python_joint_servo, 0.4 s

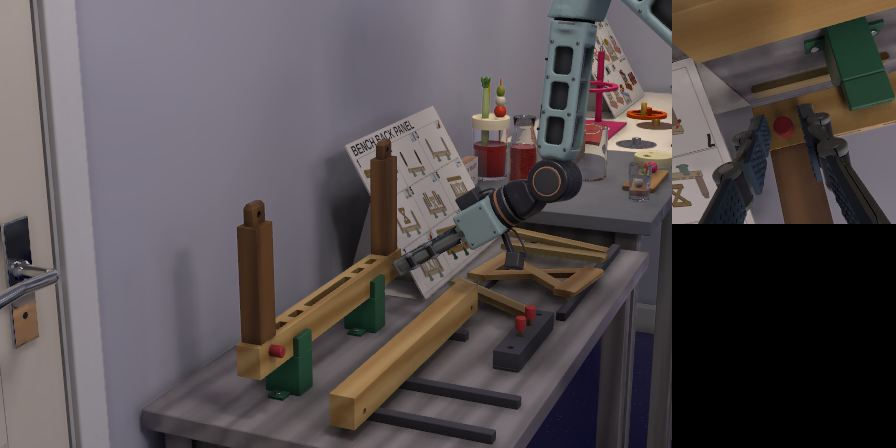R joints 29 51 13 131 -18 -55 -12, 572 -75 856, 83 6 -56, -7 100 0, 29. Torso joints 383. Base. Camera -190 1494 1419, 48 -83 -28, -87 -49 -2
arm.servo_j([0.501, 0.894, 0.221, 2.294, -0.307, -0.952, -0.211])
arm.gripper.move(0.029)
torso.move(0.383)
base.move(0.000, 0.000, 0.000)

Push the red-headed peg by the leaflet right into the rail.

arm.servo_j([0.521, 0.899, 0.205, 2.358, -0.330, -1.017, -0.225])
